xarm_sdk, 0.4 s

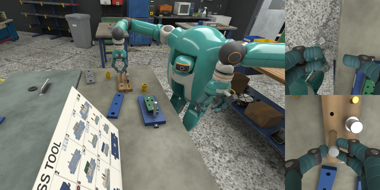R 398 -294 118, -1 -1 -100, -90 44 0, 11, tips 0 -15 145, 12 14 147, -12 12 146. L 348 330 176, 0 0 -100, 89 -45 0, 30, tips 0 24 130, 12 -23 131, -12 -23 131. Base. Camera 834 517 553, -51 -65 -57, -80 60 3
right.set_servo_cartesian([397.5, -294.2, 117.9, 179.8, -0.5, -115.8])
right.set_gripper_position(73)
right.move_thumb(0.0, -15.0, 145.0)
right.move_index(11.5, 14.0, 146.6)
right.move_middle(-11.5, 11.7, 146.1)
left.set_servo_cartesian([347.6, 330.0, 175.8, -179.9, 0.3, 63.5])
left.set_gripper_position(202)
left.move_thumb(0.0, 23.9, 129.7)
left.move_index(11.5, -23.1, 130.8)
left.move_middle(-11.5, -23.3, 131.1)
base.move(0.0, 0.0, 0.0)

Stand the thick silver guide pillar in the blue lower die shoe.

right.set_servo_cartesian([397.4, -293.8, 134.3, 179.9, -0.5, -115.8])
right.set_gripper_position(0)
right.move_thumb(0.0, 0.6, 138.0)
right.move_index(11.5, 2.6, 142.0)
right.move_middle(-11.5, 2.1, 142.1)
left.set_servo_cartesian([347.5, 329.9, 176.0, -180.0, 0.3, 63.4])
left.move_thumb(0.0, 24.4, 129.7)
left.move_index(11.5, -23.5, 130.9)
left.move_middle(-11.5, -23.9, 131.0)
base.move(0.1, 0.0, 0.0)
